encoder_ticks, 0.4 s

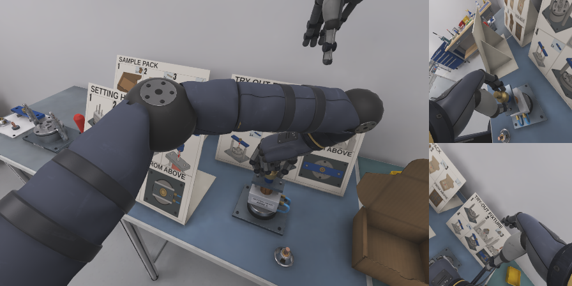R joints 115 34 -73 82 -101 98 -134, 586 -171 412, 0 0 -100, 100 0 0, 96, tips 15 -12 123, 21 106 124, 4 106 125, -13 107 122, -28 104 102. L joints 105 -21 -102 60 93 -116 151, 487 -109 158, 0 0 -100, -25 -97 0, 25, tips 13 -25 124, 24 -65 125, 6 -65 125, -10 -43 56, -22 -42 51. Torso joints 670. Base. Camera 135 6 531, 77 5 -64, 6 -100 0
3360,2436,1212,2984,899,3167,523,96,15,-12,123,21,106,124,4,106,125,-13,107,122,-28,104,102,3244,1813,889,2731,3112,731,3762,25,13,-25,124,24,-65,125,6,-65,125,-10,-43,56,-22,-42,51,670,0,0,2048

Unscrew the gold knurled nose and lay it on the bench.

3359,2436,1212,2983,898,3166,523,96,15,-12,123,21,106,124,4,106,125,-13,107,122,-28,104,102,3244,1813,890,2730,3113,731,3759,37,15,-21,124,24,-72,125,6,-74,125,-10,-41,62,-21,-40,56,670,0,0,2048
